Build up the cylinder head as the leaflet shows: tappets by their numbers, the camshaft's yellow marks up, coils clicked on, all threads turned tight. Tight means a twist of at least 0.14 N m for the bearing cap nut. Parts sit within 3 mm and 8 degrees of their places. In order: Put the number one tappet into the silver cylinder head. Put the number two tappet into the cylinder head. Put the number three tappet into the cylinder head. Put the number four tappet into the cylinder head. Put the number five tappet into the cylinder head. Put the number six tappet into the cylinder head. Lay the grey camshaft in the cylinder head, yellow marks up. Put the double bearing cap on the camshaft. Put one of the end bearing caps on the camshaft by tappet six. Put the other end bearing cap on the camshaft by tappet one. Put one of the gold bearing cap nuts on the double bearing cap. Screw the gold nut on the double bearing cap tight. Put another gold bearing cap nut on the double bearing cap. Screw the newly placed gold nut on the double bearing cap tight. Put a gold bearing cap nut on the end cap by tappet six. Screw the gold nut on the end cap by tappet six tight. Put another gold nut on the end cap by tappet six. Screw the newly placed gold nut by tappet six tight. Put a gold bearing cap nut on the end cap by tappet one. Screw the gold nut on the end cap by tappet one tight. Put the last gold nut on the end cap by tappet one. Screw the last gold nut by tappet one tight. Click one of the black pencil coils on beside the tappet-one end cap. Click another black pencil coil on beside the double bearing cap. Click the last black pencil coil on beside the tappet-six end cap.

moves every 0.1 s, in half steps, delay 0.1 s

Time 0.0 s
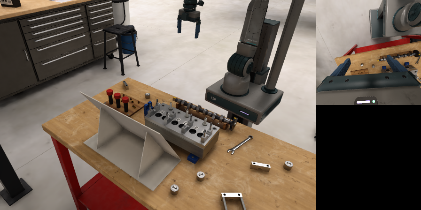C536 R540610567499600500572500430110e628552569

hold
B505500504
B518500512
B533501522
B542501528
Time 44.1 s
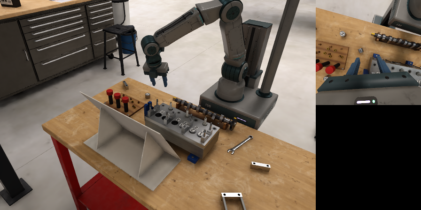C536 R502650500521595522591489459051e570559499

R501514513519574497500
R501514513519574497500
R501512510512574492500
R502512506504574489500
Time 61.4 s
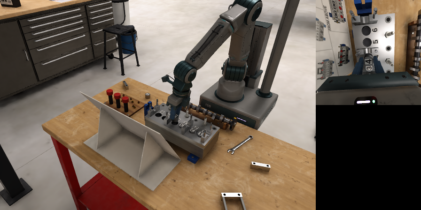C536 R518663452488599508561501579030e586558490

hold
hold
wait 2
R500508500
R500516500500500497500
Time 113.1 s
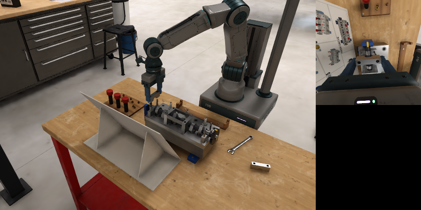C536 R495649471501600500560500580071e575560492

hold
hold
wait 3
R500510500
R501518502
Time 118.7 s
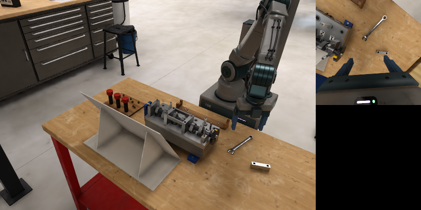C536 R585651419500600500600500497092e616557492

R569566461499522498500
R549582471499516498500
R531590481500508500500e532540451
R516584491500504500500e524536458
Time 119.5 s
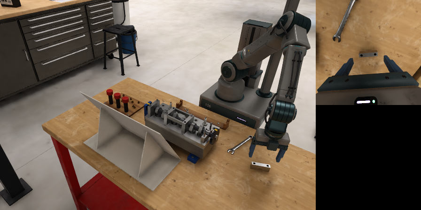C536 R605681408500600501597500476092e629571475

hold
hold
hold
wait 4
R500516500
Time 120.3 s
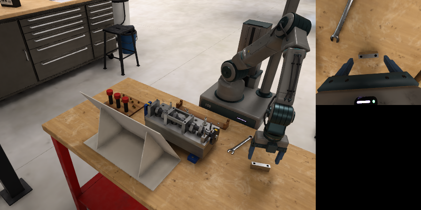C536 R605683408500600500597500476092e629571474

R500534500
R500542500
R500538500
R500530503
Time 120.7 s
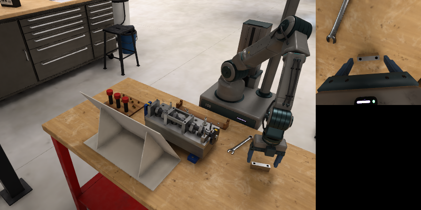C536 R606689407500600500597500476092e629574471

R498524501
R500512500
hold
hold
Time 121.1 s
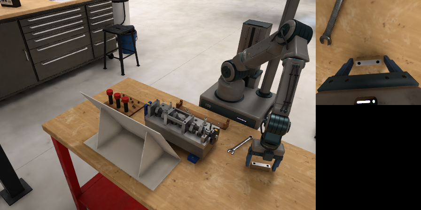C536 R606694407501600500597500476092e629576468

R500500500500500500460
R500500500500500500460
R500500500500500500460
R498500501500500500490
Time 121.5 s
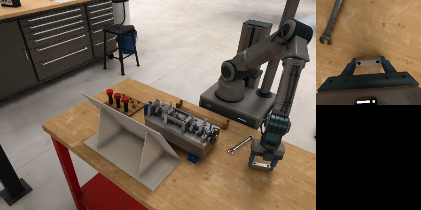C536 R606694407501600500597500476071e629576468

R498500501500500500490
R500500500500500500490
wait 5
R498474501
R498446501
R493418504499496498500e496464541
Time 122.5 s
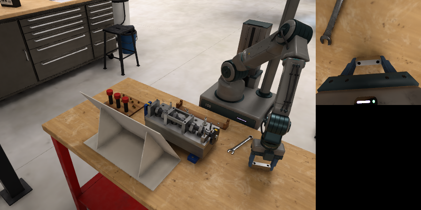C536 R605692407500600500597500476071e629575469

R484404506500492500500
R472398511500482500500
R456402517500474500500
R443416520500468500500
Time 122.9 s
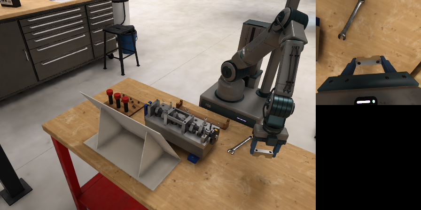C536 R602673409501600500599499484071e625566479

R439430521501464502500
R438446523501462502500
R438456523501462502500
R438464523502462499500
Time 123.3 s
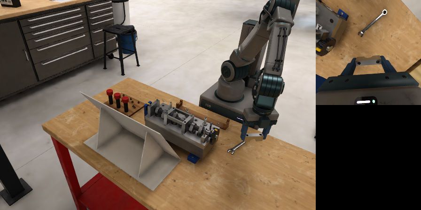C536 R589657414500600500599500510071e615559488

R436468521500462500500
R435468523500462500500e476490515
R438468523500462500500
R438468523501462502500
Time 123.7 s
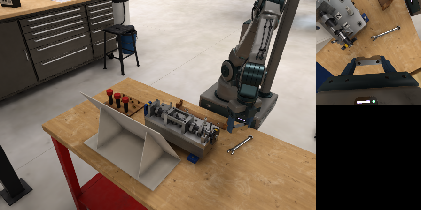C536 R575649419501600500592500538071e608556492

R438468523501462502500
R438470523500464500500
R438478523500464500500
R439498521500464500500
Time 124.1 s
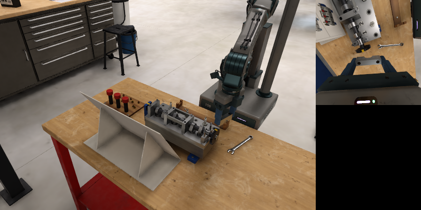C536 R563643423500600500580500560071e603554495

R448522519500468500500
R468538512500480500500
R486540505500492503500
R496526501
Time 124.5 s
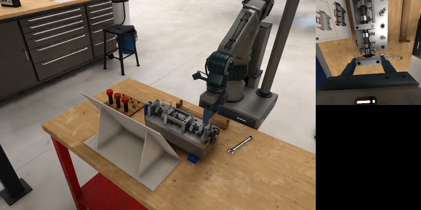C536 R551645427500600500563500578071e599555494

R498510501500498500500
hold
R500498500
hold
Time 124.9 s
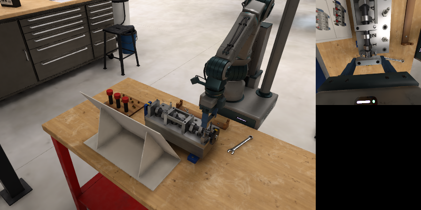C536 R550649428500600500560500580071e598556492

hold
hold
R500498500
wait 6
R500510500
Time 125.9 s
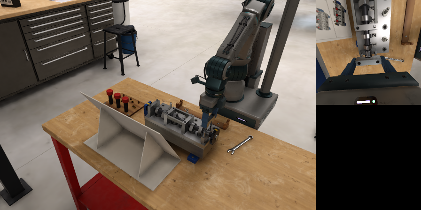C536 R550649427500600500560500580071e598556493

R500518500
R500520500
R501518502
R501518502
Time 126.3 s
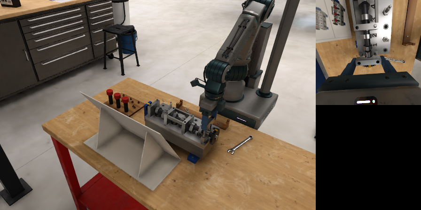C536 R550653427500600500560500580071e598556491

R500520500e505506488
R500520500
R500518500
R500520500
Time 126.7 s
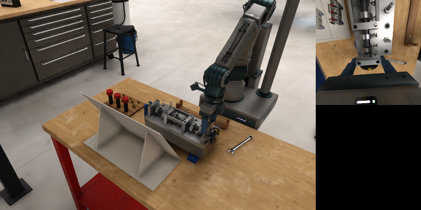C536 R550657427500600500560500580071e599557489

R500520500
R500518500
R500516500
R500510500
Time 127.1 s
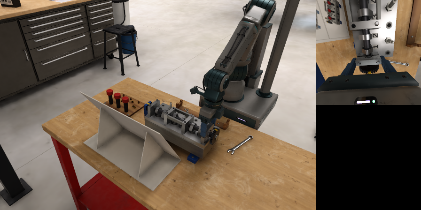C536 R550661427500600500561500580071e598558487

hold
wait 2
R500502500500500500513
hold
hold
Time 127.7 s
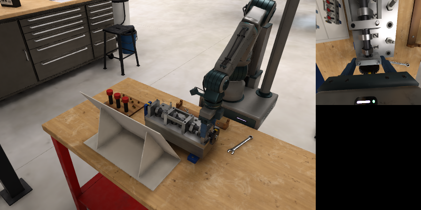C536 R550662427500600500561500580083e598559486

hold
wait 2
R497470505500502500500
R488444513
R469438535500506500500
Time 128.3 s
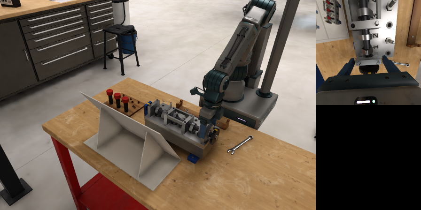C536 R550660428500600500561500579084e598558488

R450450555500510500460
R437470571500514500460
R431486579500514500460e486492526
R428494579502514499478
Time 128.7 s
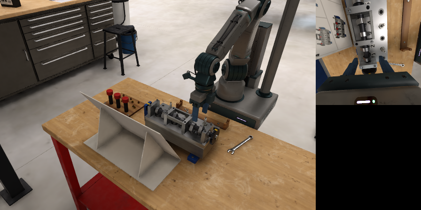C536 R541649438499600499566501575048e595554497

R430498578502516499500
R427496580500516500500
R427496580500514500500
R428496579501514502500
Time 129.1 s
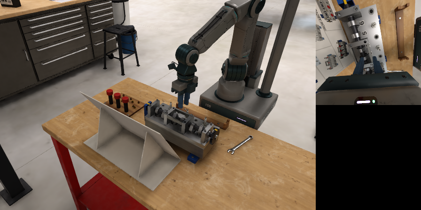C536 R527649453500600500573500568026e591553501

R428496579501516502500
R428496579500516500500e472508492
R428496579500514500500e467510486
R428496579501514502500e463512488
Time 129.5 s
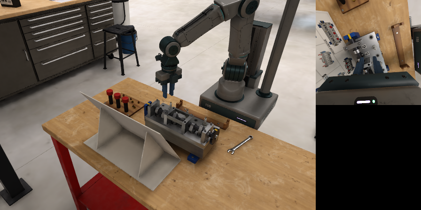C536 R509648473500600499582500558026e585554501

R429496580500514500500e457514487
R428496579500514500500
R428496579500516500500
R428498579501516502500
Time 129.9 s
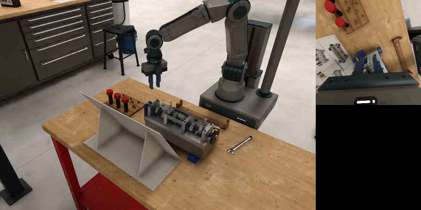C536 R493647490500600499587500549026e575557498

R428498579501514502500
R428502579500514500500e434532497
R430510578500514500500e428536499
R434530574500514500500e427540505
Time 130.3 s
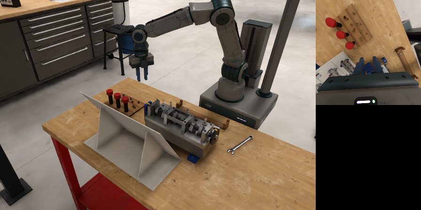C536 R478646508500600500592500539026e561563497

R440552565500512503500e429542507
R456576549501510502500
R470592532501506502500
R485598516
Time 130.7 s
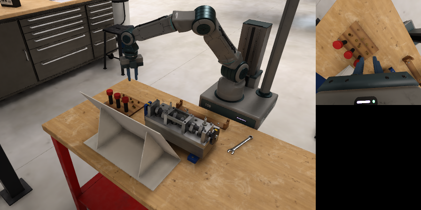C536 R465657522500600500595500530026e546572498

R494596508e467536492
R500584503e472534490
R502568499
R500546500
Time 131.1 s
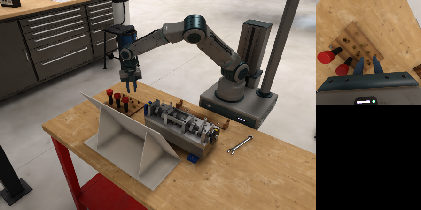C536 R463678524500600500596500529026e537581497

R500530500
R500516500
hold
hold
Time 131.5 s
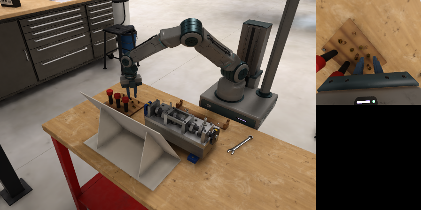C536 R463685524500600500596500529026e535584497

hold
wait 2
R500518500500502500500
R500536500
R500538500500502500500
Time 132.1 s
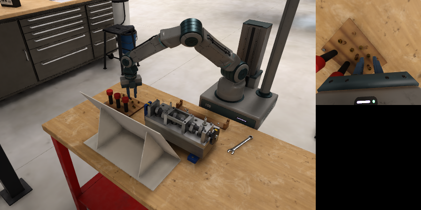C536 R463687524500600500596500529026e534584497

R500528500
R500514500
hold
hold
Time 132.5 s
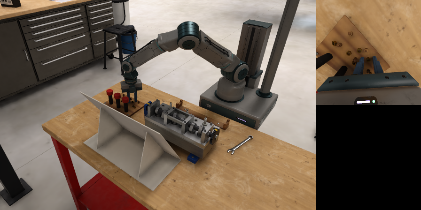C536 R462693524500600500596500528026e532587497

R503500500500500500474
hold
hold
hold
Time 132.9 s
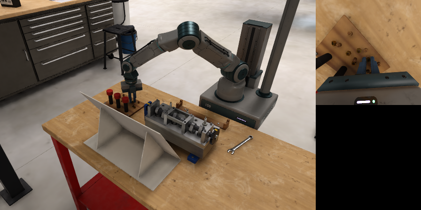C536 R463693524500600500596500528012e532587497

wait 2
R500472500e507492496
R500444500e519478497
R505418493500498500500e533464501
R508404485500494500500e541456501
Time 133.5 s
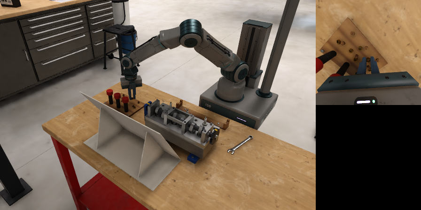C536 R463685524500600500596500528012e534584496

R519400470500490500500e551452498
R529406454500486500500e559452494
R540422436499480498500e566454490
R549436425500476497500
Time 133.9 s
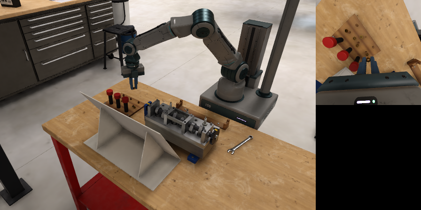C536 R468664516499600499593501536012e546574496

R554452416502474499500
R556464412500472500500
R559470409500470500500
R559470409499470498500e559474494
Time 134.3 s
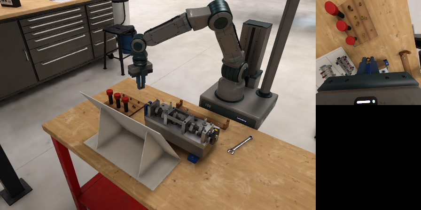C536 R480654498499600500584501555012e561565494

R559470409499470498500
R557470407500472500500
R557470410500472500500
R559470409500470500500
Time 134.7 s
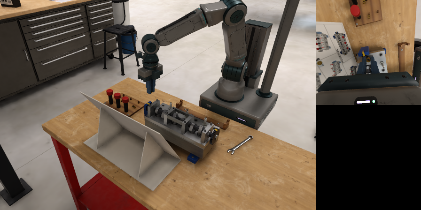C536 R491648480499600500572501570012e573560494

R557472407500470500500
R556478409502472499500e530498489
R549502422500476497500e521504479
R541530438499480498500
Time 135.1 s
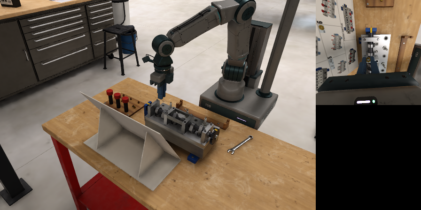C536 R503642460499600500554500584012e581557494

R524544463500488500500
R508544485
R502528496
hold
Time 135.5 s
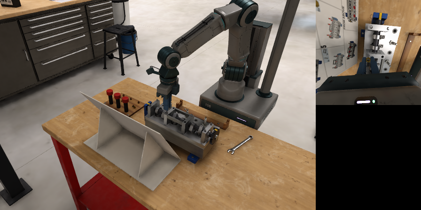C536 R509651451500600501546500589012e582559489

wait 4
R500500500
hold
hold
R500508500500498500500
R500518500
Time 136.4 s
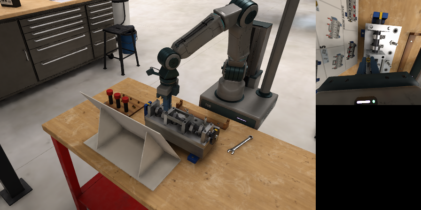C536 R509651451500600500546500589012e582559489

R500520500
R500516500
R500512500
R500512500
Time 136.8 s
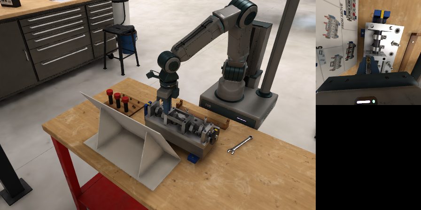C536 R509655451500600500545500589012e581560488

R500508500
hold
hold
R500504500500530500500
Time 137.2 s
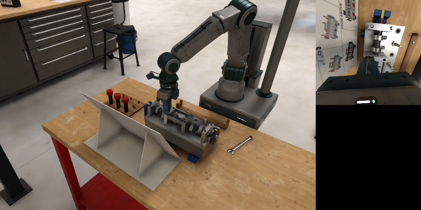C536 R509656451500600500545500589012e580560487

R500502500500562500500
R500502500500590500500e516510476
R500500500498608501500
R502500499498616501500
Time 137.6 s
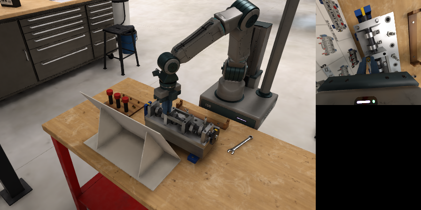C536 R509656451500600500577500564012e582561485

R502500499500618500500e521516463
R502500499500618500500
R500500500500618500500
R500500500500618500500e521526460
